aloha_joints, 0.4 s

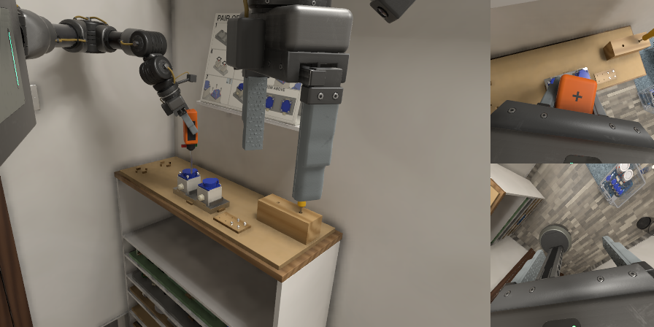R joints -28 136 36 114 -71 35 145, 441 -394 467, 0 0 -100, 0 -100 0, 110. L joints 87 71 -90 122 -66 -25 134, 516 423 274, 52 -1 -86, -2 -100 -1, 42. Torso joints 917. Base. Camera 316 -661 570, 32 88 -35, 95 -32 5
[1.522, 1.235, -1.578, 2.122, -1.158, -0.445, 2.338, 0.38, -0.482, 2.367, 0.634, 1.991, -1.242, 0.615, 2.535, 1.00, 0.917, 0.000, 0.000, 0.000]

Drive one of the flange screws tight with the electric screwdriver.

[1.510, 1.283, -1.572, 2.126, -1.131, -0.406, 2.273, 0.29, -0.478, 2.365, 0.634, 1.994, -1.244, 0.615, 2.536, 1.00, 0.917, 0.000, 0.000, 0.000]
